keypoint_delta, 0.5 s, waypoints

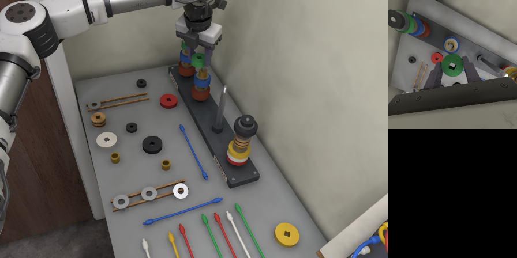R 58 547 766, 11 98 18, 87 -1 -50, 43. Base. Camera 1555, 6 74 67, 100 -8 0

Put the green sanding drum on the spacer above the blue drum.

R515502525506500498496500504 B500500500
